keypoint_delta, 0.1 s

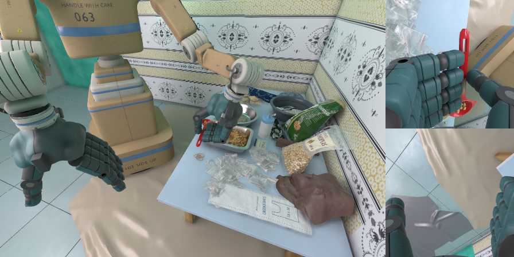R -289 357 267, 1 100 -1, 92 0 40, 156, tips 0 -96 181, 43 93 184, 14 93 184, -14 93 184, -43 93 184. L 57 413 532, -36 92 12, -89 -38 26, 6, tips 0 43 181, 43 11 166, 14 11 166, -14 11 166, -43 11 166. Camera 575, -1 59 81, 100 1 0

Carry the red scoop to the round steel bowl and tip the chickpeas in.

R500500500500501500500500500i500500500m500500500r500500500l500500500 L475498463503502497495499500t500497500i500501499m500501499r500501499l500501499
